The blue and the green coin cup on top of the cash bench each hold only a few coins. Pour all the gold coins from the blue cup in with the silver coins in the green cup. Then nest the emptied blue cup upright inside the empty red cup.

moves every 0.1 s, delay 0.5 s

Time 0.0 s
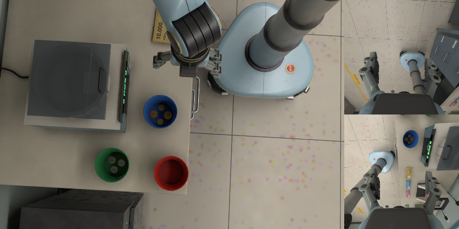C583 R512689296501600500400501506104e480595360 L672728217500600499400500506104e676677297

hold
R501500500500501499500
R503501498499505496500
R507502494498512492500 L500499501
R512502490497520486500 L500499501
R517502486497528479500
R520501480498534473500
R520498474500538468500
R519493469502541463500
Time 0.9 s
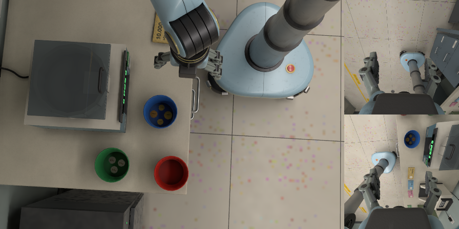C583 R513690295507600499401507515104e479597361 L672728217500600499400500506104e676677297

R517489465504543459500
R512486463507542456500
R505485462509539455500
R500485463510535454500
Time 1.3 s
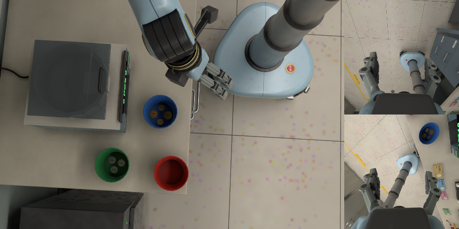C583 R521690287540591486429540558104e475613367 L672728217500600499400500506104e676677297

R496487467511530456500
R492490472511525459500
R491493477509520465500
R491496483507515472500
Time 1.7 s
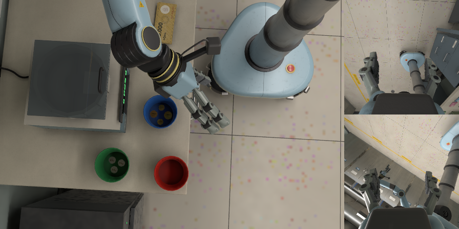C583 R526685271570557458507552585104e474639373 L672728217500600499400500506104e676677297

R493498489505510480500
R496499494502505490500
R500499498501502497500
R501500500
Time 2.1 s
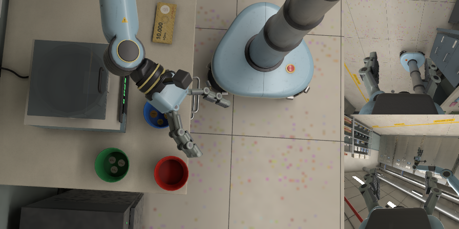C583 R524681260575525439558520579104e479656374 L672728217500600499400500506104e676677297

hold
R500500501499500500500
R500499500499500498500
R499500497499502491500
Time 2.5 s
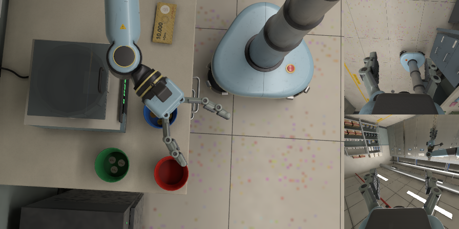C583 R521680256571511430570499571104e483665374 L672728217500600499400500506104e676677297

R498500495499505482500
R496500493497507472500
R495500492496508466495
R494500493495509464500
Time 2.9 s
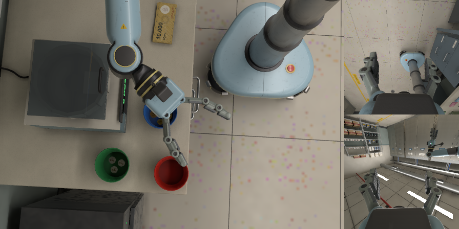C583 R521680256571510430570499571104e483666375 L672728217500600499400500506104e676677297

R493500494495509463492
R492502495494509463500
R490503497494510463493
R489504499494510463500
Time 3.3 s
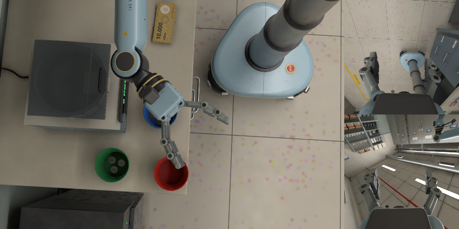C583 R520680253563482424571474565102e492679374 L672728217500600499400500506104e676677297

R488506500494509464491
R488508502494509464500
R487510504494509463490
R487512506493509463500
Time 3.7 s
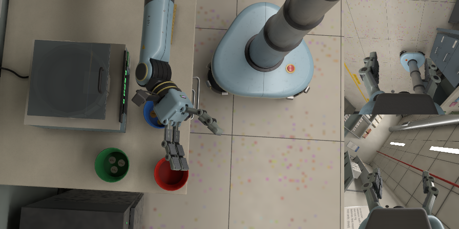C583 R517681250537452420559446560093e504692373 L672728217500600499400500506104e676677297

R487514507493509463488
R487515508493508463500
R487516509492508464487
R488517510492508464500
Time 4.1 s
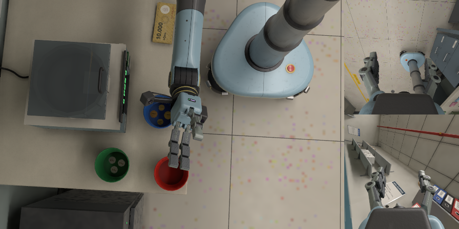C583 R511684251494437423531425559079e522703372 L672728217500600499400500506104e676677297

R489519511491508464489
R490520512491508464500
R491522512491508464492
R492524511491509463500
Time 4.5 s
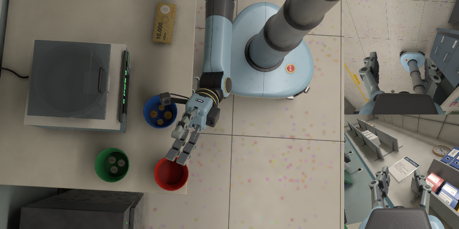C583 R505692254447447434492425566057e541710370 L672728217500600499400500506104e676677297

R494526511491510463497
R498528510493511464500
R502531510495511464500
R506534510497512464500
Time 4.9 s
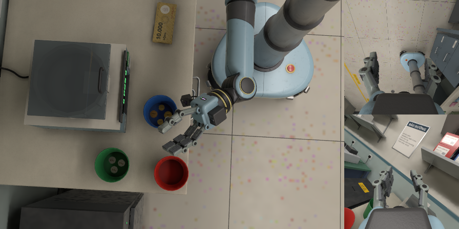C583 R500701259419477447465446577041e551711368 L672728217500600499400500506104e676677297

R510534511501513464500
R515534514505514464500
R518529515507513468500
R515520512507509477500
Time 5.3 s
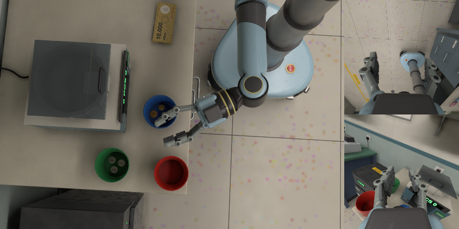C583 R499712263410514459457473586038e555711365 L672728217500600499400500506104e676677297

R509511509506506486500
R504504505
R500501502501501498500
hold
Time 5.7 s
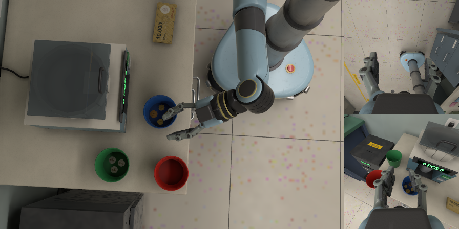C583 R505728269426564480467492594038e551710357 L672728217500600499400500506104e676677297

hold
hold
hold
R500503500 L500502500
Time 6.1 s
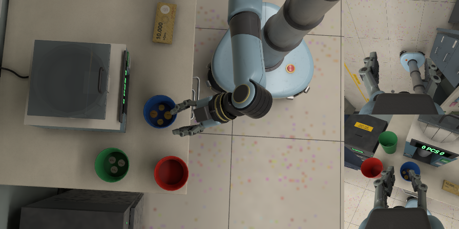C583 R508731271434574487471490595038e549709355 L672728217500600499400500506104e676677297

R500509500e501509500 L500509500e500509500
R500517501e501518500 L500517501e500519500
R500524501e501523500 L500525501e500524501
R500526500e501522501 L500525500e500522500
R500523500e501521500 L500523500e500521500
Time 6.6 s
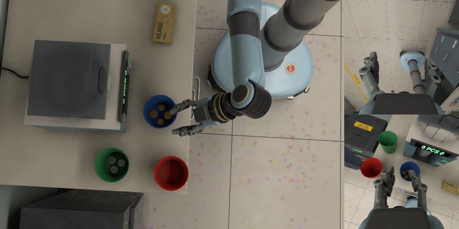C583 R508731271434574488471490595038e548709355 L672728217500600499400500506104e676677297

R500519501e500521500 L500519500e500521500
R500519501e500521500 L500519500e500521500
R500518501e500521499 L500518500e500521500
R500512500e500518498 L500512500e500519500
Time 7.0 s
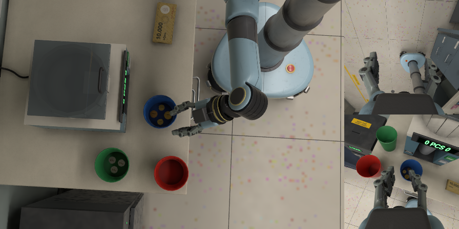C583 R508741271434574488471490595038e549718355 L672738218500600499400500506104e676686297

hold
hold
hold
hold
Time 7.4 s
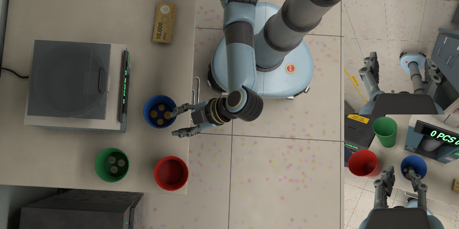C583 R508750271434574488471490595038e549727355 L672747217500600499400500506104e676695297

hold
R500511500
R498523500
R488529499
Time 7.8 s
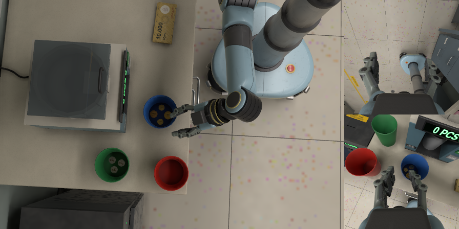C583 R508750271434574488471490595038e548729354 L672747217500600499400500506104e676697297

R479528497
R480522497
R487514498
R494506500
hold
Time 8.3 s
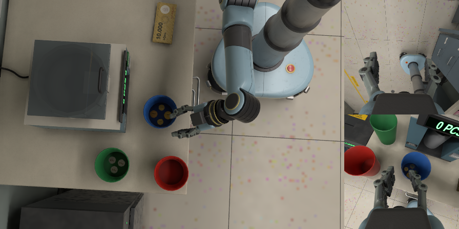C583 R507757271434574488471490595038e547729356 L672748217500600499400500506104e676697297

hold
R500499500500500501463
hold
hold
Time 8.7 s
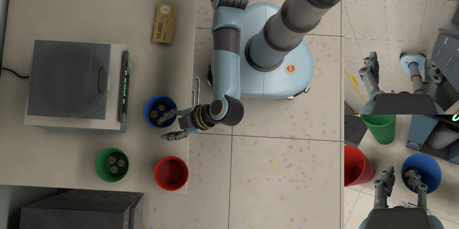C583 R499766269434574488471490595038e542728355 L672748217500600499400500506104e676697297

hold
hold
hold
hold
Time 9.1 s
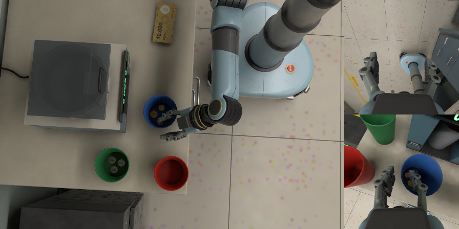C583 R499766269434574488471490595035e543728355 L672748217500600499400500506104e676697297

hold
R500487500
R500472500
R500458500
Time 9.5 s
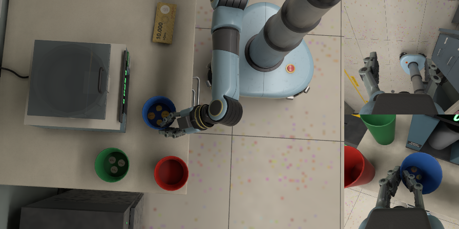C583 R499766269434574488471490595005e543728355 L672748217500600499400500506104e676697297

R500451501
R500454501500501500500
R500465501
R499480500
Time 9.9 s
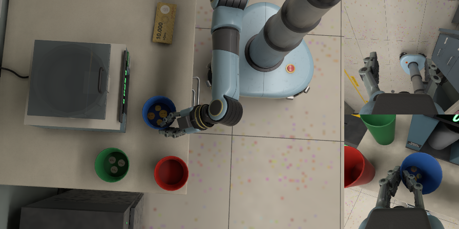C583 R499762269434574487471490595004e542728355 L672748217500600499400500506104e676697297

hold
R500499500
hold
R500499499
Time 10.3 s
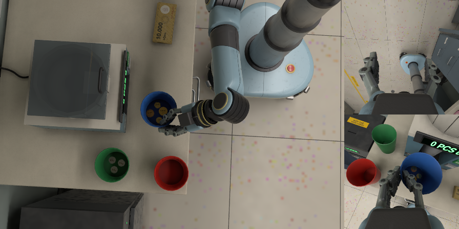C583 R500743270434574487471491595004e538726351 L672748217500600499400500506104e676697297

R501497490498504499500
R502493479495508499500
R499488466488512498500
R493485458481514497500
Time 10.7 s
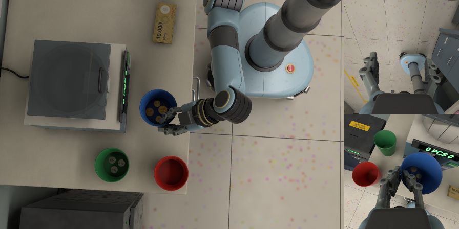C583 R499740269434574488472490595004e538726350 L672748217500600499400500506104e676697297

R485484458476514496500
R477484461474513498500
R469486464474512500500
R463488466475512501500
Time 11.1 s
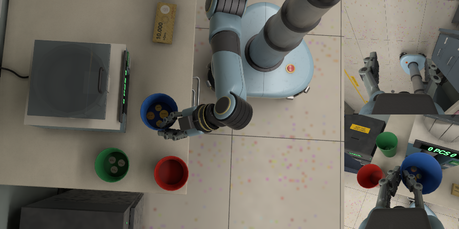C583 R500738263434574489480496598004e541723341 L672748217500600499400500506104e676697297

R457491469476512502500
R452493472476511504500
R449495475477511505500
R450497479477511506500
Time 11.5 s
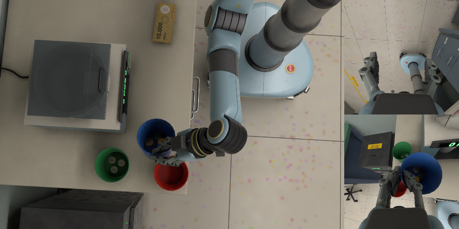C583 R492732245434571478501530595004e535717331 L672748217500600499400500506104e676697297

R455500485476512507500
R464502491477512508500
R477502496483508507500
R489502499490504505500
